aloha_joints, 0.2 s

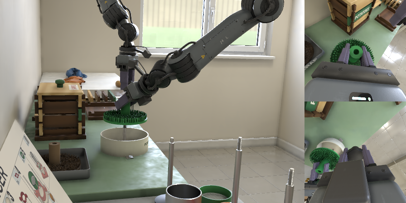R joints 67 35 -141 116 -33 -42 -166, 181 -212 1013, 0 0 -100, -60 -80 0, 42. L joints -34 -6 -9 88 -33 -16 145, 228 -35 979, 45 -67 -59, -83 -55 0, 34. Torso joints 771. Base. Camera 450 1147 1231, -26 -95 -20, -97 26 4
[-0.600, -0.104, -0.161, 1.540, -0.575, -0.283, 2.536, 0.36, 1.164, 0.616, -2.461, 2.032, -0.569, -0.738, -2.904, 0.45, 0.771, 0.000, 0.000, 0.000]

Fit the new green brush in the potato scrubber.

[-0.585, -0.104, -0.159, 1.504, -0.573, -0.264, 2.526, 0.21, 1.164, 0.616, -2.461, 2.032, -0.569, -0.739, -2.904, 0.34, 0.771, 0.000, 0.000, 0.000]
